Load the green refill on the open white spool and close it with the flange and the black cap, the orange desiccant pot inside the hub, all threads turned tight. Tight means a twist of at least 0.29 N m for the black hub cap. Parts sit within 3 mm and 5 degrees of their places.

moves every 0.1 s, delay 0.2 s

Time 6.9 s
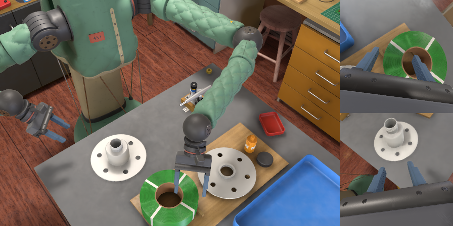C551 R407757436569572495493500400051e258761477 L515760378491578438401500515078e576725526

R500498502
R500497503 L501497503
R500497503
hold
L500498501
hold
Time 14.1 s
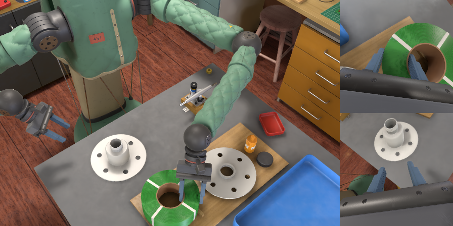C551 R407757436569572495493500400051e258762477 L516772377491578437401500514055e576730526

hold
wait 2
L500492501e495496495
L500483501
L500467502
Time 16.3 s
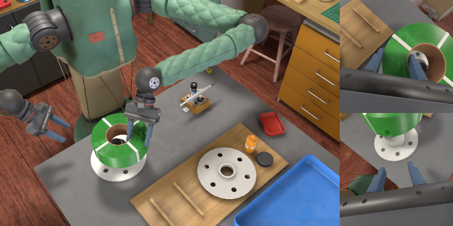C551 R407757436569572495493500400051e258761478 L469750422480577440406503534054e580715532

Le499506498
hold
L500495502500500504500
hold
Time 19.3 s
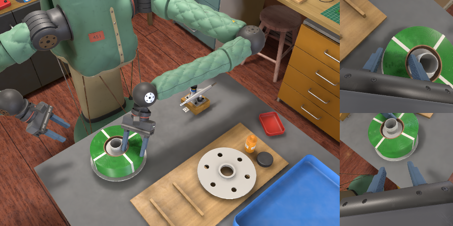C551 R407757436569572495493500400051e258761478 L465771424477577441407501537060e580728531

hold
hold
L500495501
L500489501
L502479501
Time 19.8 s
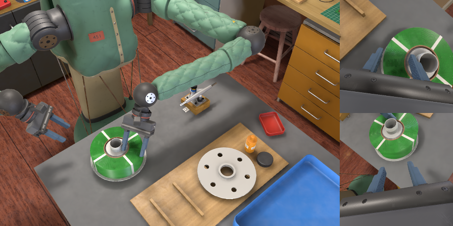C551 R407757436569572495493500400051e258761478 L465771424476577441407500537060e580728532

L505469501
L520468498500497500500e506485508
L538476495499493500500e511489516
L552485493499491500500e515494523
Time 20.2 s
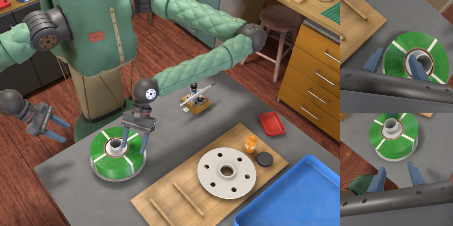C551 R407757436569572495493500400051e258761478 L467762424476577441407500537060e581723533

L556493493499492500500e516502525
L557495491499493500500e515504524
L554496492499493501500e513502522
L555499493499492501500
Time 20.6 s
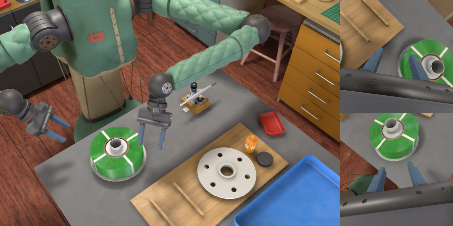C551 R407757436569572495493500400051e258761477 L487758420483577438404500526060e588721544

L555499492499492500500
L556497492499492500500
L555499493499492500500
L556499493498492500500e507503515
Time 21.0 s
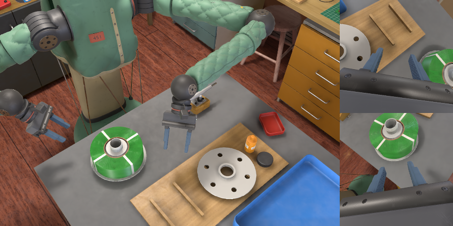C551 R407757436570572495493500400051e258761477 L510757416489576436401500516060e593723553

L556500492498492500500
L555503492499492500500
L554510493499491500500
L545517494499491500500
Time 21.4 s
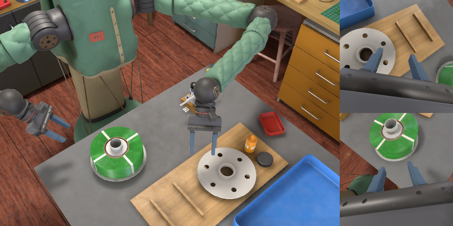C551 R407757436569572495493500400051e258761478 L532758413496574433400499505060e596724560

L533523497499491500500e501511501
L520523499499492500500
L509517500499495500500
L502510501499497500500
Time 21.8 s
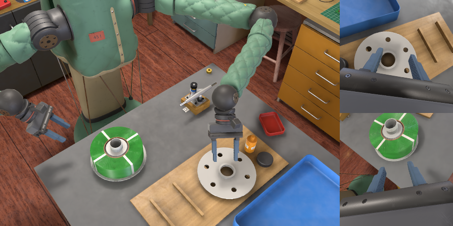C551 R407757436569572495493500400051e258762478 L550767410505574433400499491060e597728563

hold
hold
hold
L501505501500500500520
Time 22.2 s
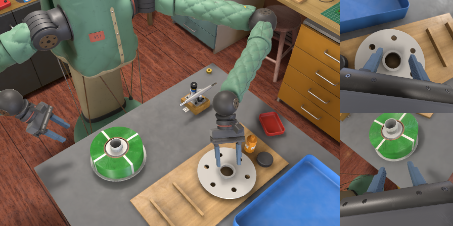C551 R407757436569572495493500400051e258762478 L551770410507573432401499489060e597730563

L501512501
L501519501500500499500
L500520501
L500518501
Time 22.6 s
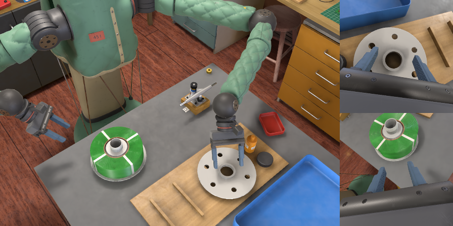C551 R407757436569572495493500400051e258761478 L551776410507573433401500489080e597732563

L500514501
L501507501
hold
hold
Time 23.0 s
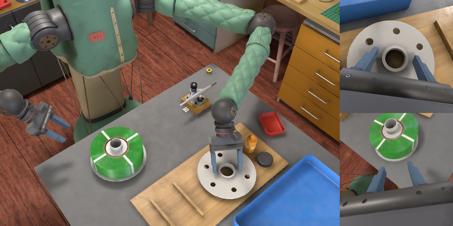C551 R407757436569572495493500400051e258762478 L551781410507573432401500489080e597736563

hold
L500498502500500500476
hold
L500499501
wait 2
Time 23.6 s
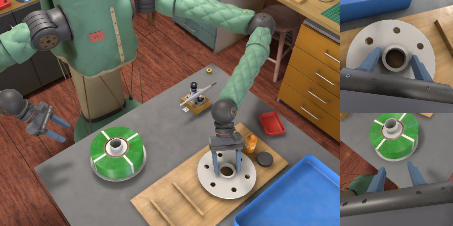C551 R407757436569572495493500400051e258762478 L551781410507573433401500489060e597736563

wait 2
L500492501e498494494
L500484501
L500470501
L497461503
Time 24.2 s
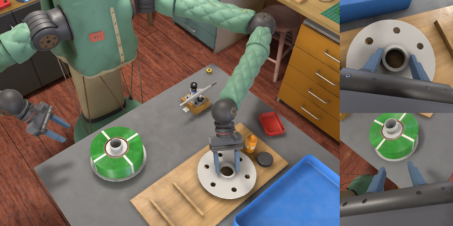C551 R407757436569572495493500400051e258762478 L551777410507574433401500489060e597733563

L486453505500502500500
L472455507500504500500e496481490
L457468510500506500500e495485488
L448479511500507500500e493490484
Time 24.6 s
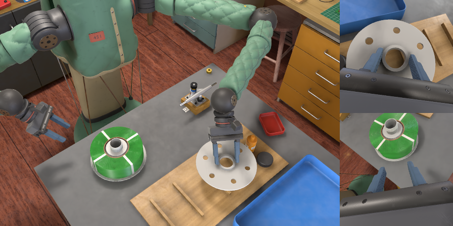C551 R407757436569572495493500400051e258762478 L543760411505574432400500492060e597726562

L443491513500508500500e492498482
L442495512500508500500e492501481
L443498513500508500500e491500480
L442499513500508500500e490501478
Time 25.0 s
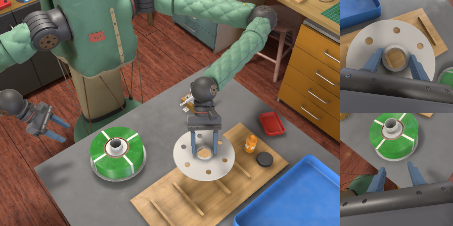C551 R407757436569572495493500400051e258761478 L520757416498574432400500503060e595723557

L443499514500508500500e488502476
L441498513500508501500e487500475
L441498513500508501500
L441499513500508500500
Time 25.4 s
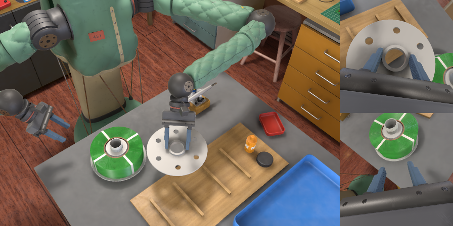C551 R407757436569572495493500400051e258761478 L499757420492574433401500513060e591722549

L442497513499509500500
L443498514499508500500e482501471
L443499514500507500500e480501469
L443500513500506500500e476500466
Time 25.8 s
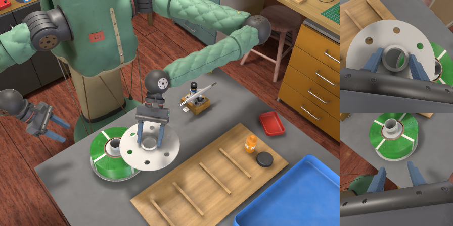C551 R407757436569572495493500400051e258761477 L472757426483573434403501525060e584722538

L448504512500507501500e477502470
L456506511500507501500e480505475
L472507508500506500500
L484506505500505500500
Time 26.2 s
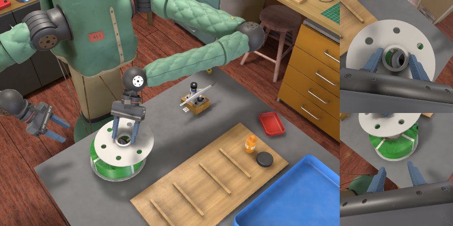C551 R407757436569572495493500400051e258761477 L452760430477574436406500534060e576722527

L494505504
L498501502500502501500
hold
L501498501
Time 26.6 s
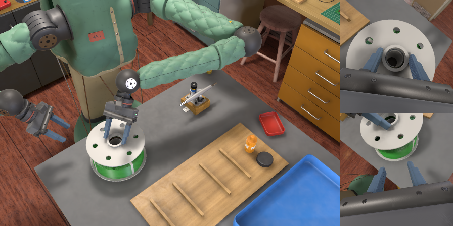C551 R407757436569572495493500400051e258760478 L449762431474574438407500538060e575724525

hold
L500499501
L500501500
L500503500
L500504501
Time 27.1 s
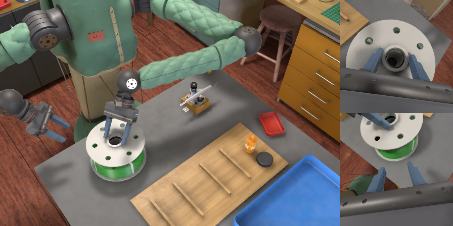C551 R407757436569572495493500400051e258761478 L449762431474574438407500538060e575724525

L500504501
L500504501
L501504501
L501504502
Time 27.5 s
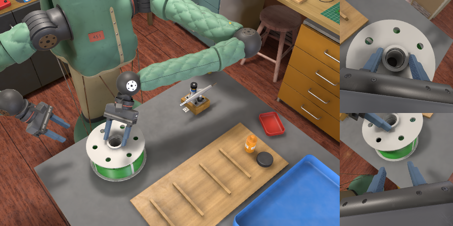C551 R407757436569572495493500400051e258761478 L449764430474574438407499538060e574726525

L500504502
L500504501
L500504501
L500504502
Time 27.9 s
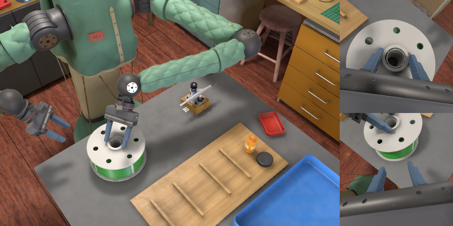C551 R407757436569572495493500400051e258761478 L449767430474574438407500538060e574728525

L500504502
L500504501
L501503501
L501503502e499501499
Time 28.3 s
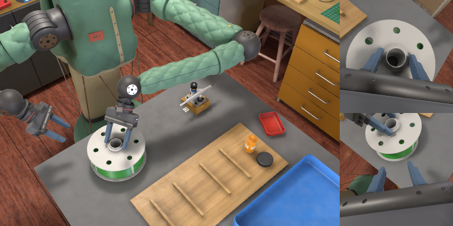C551 R407757436569572495493500400051e258761478 L449769430474574438407499538060e574730525

L500501502
L500498501
Le497507497
hold
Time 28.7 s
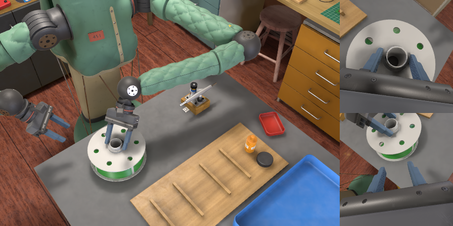C551 R407757436569572495493500400051e258760478 L449770431474573437407500538060e575729525

hold
hold
hold
L500499502499500500510
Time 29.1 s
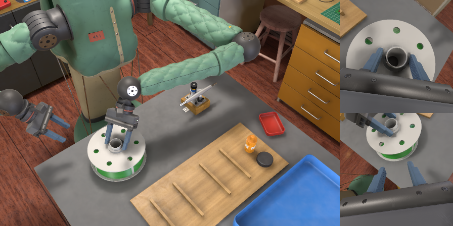C551 R407757436569572495493500400051e258761478 L450770430474574438407500538060e574730525

L500499502499500500507
hold
hold
L500497501
L500491501
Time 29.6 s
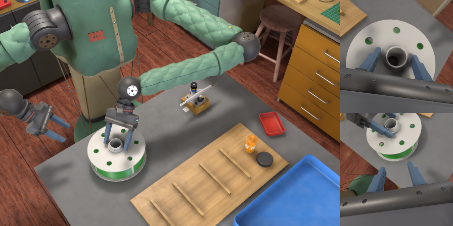C551 R407757436569572495493500400051e258761478 L449770430474573437407500538067e575731525

L502483501500499500500
L508473502500498500500
L518469503500496500500e506480508
L536474503500494500500
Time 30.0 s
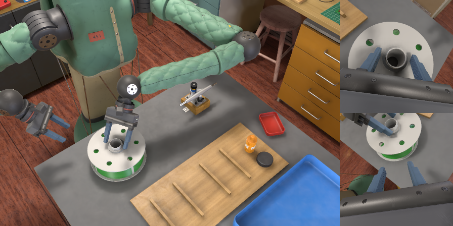C551 R407757436569572495493500400051e258761478 L451764430475573437407500537067e575727525

L552484504500492500500
L560493505500492500500e526499537
L560496504500492499500
L559497504500492499500
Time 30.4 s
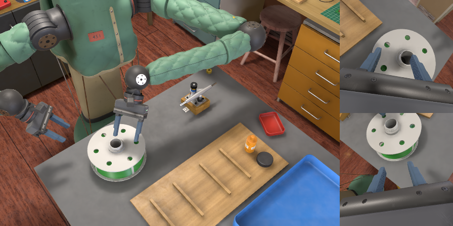C551 R407757436570572495493500400051e258760478 L466757431480573435404500528067e584723538

L560498504500491500500e520504536
L561498505500491500500e519502537
L561497505500491500500e517500536
L560498505500491500500e514501533
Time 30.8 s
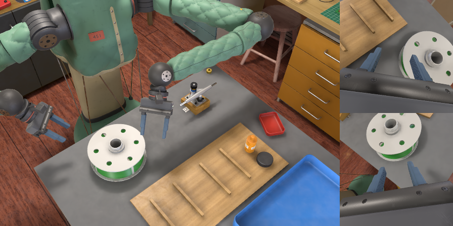C551 R407757436570572495493500400051e258761478 L491757432489574433401500517067e593723554

L561498504500491500500
L560498504500491500500
L560498505500491499500
L560497505500491499500e508499527
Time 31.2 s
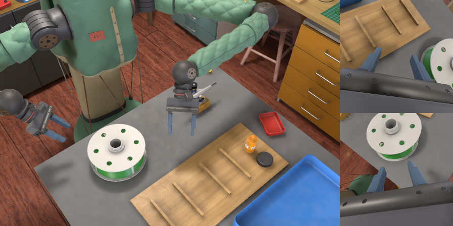C551 R407757436569572495493500400051e258761478 L515756433497574432400500505067e599723568

L560496505500491500500
L561496505500491500500
L559498505500491500500
L560499505500492500500e504500520
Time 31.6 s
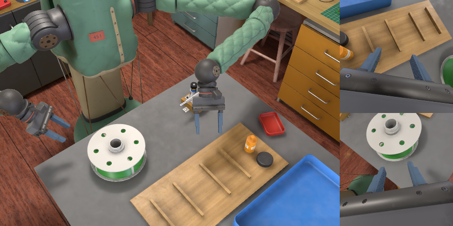C551 R407757436570572495493500400051e258762478 L543755435506574433400500491067e603724581

L560500505500493500500
L555500505500493499500
L546503505500492499500
L530505503500493500500
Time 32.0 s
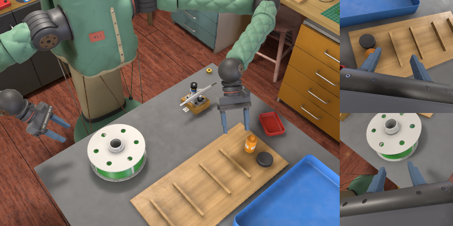C551 R407757436569572495493500400051e258762478 L567756436514574434402500480067e605724590

L517505502500494500500
L507502501
hold
L500499502
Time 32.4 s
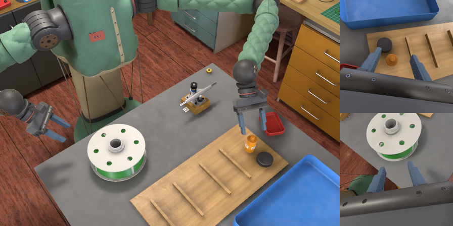C551 R407757436569572495493500400051e258762478 L576758437519574436404500472067e605725592

hold
hold
L500499501500500500466
L500503501
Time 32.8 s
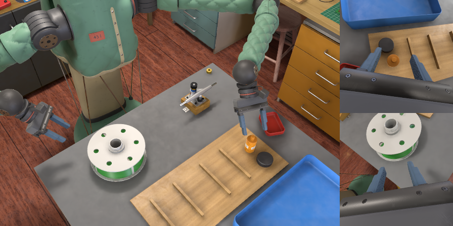C551 R407757436569572495493500400051e258762478 L576758437519574436404501472067e605725592

L500507501
L500513501e500505497
L501515501e500505496
L501515501500500501500
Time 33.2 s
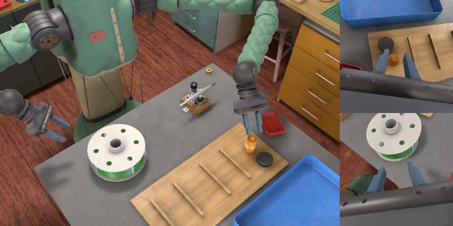C551 R407757436569572495493500400051e258762478 L576762437519574436404501472033e605726592

L501511501
L500504501
hold
hold
